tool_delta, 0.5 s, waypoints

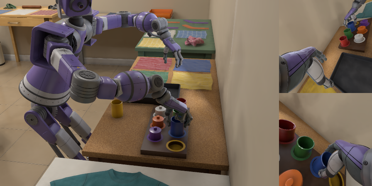R 147 670 1064, 1 100 0, 100 -1 -5, 51, tips 16 13 124, 24 78 125, 6 79 125, -10 43 56. L 165 558 1513, 0 100 0, -71 0 71, 72, tips 15 -3 124, 24 -90 126, 6 -90 126, -10 -40 66. Base. Camera 1541, -1 44 90, 100 2 0

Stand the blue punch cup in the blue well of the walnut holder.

R500500508500500500489t500504500i500498500m500497500r500500500 L500500500500500500501t501500500i500500500m500500500r500500500 B500500500
